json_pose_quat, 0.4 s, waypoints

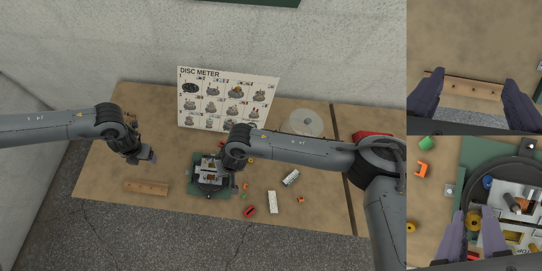R 393 -66 100, 0 0 -100, -37 93 0, 22. L 395 265 145, 0 0 -100, 0 -100 0, 74. Base. Head 7 66. Camera 219 7 837, 40 5 -91, 12 -99 0
{"right": {"position": [0.393, -0.066, 0.100], "rotation": [0.000, -0.186, 0.983, -0.001], "gripper": 0.022}, "left": {"position": [0.395, 0.265, 0.145], "rotation": [0.001, 1.000, 0.001, 0.000], "gripper": 0.074}, "base": [0.000, 0.000, 0.000], "head": [0.123, 1.152]}

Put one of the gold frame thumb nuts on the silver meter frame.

{"right": {"position": [0.394, -0.066, 0.099], "rotation": [0.000, 0.014, 1.000, -0.001], "gripper": 0.037}}
